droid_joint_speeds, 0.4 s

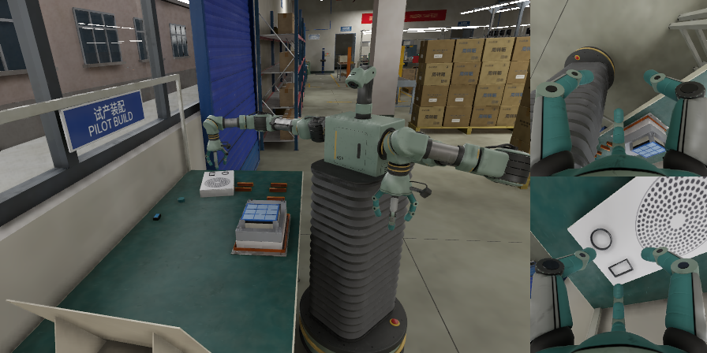R joints 72 85 -72 48 -129 111 111, 292 -771 931, -5 0 -100, 100 -7 -5, 73, tips 0 -44 146, 39 22 146, -39 22 146. L joints 112 76 -92 132 -117 124 43, 325 346 1046, 0 0 -100, 88 48 1, 80, tips 0 48 146, 41 -24 146, -41 -24 146. Torso joints 359. Base. Camera 1171 815 1545, -57 -74 -36, -78 62 -3

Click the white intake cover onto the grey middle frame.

[-0.09, 0.00, -0.01, 0.06, 0.12, -0.11, 0.11, 0.49, 0.000, 0.000, 0.000, 0.000, 0.000, 0.000, 0.000, 0.000, 0.000, 0.00, 0.00, 0.00, 0.00, 0.00, 0.00, 0.00, 0.44, 0.000, 0.000, 0.000, 0.000, 0.000, 0.000, 0.000, 0.000, 0.000, 0.000, 0.000, 0.000, 0.000]
